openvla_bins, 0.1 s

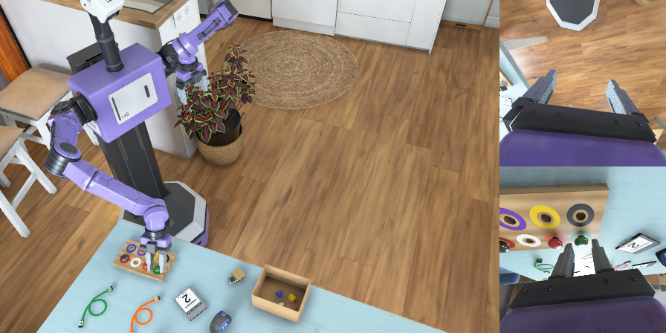R -324 349 1507, -5 95 32, 98 10 -16, 34. L -213 -279 1660, 5 67 74, 70 -55 45, 94. Base. Camera 1375, -5 -67 -74

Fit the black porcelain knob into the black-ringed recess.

116 121 126 128 128 128 93 128 128 128 128 128 128 255 128 128 128
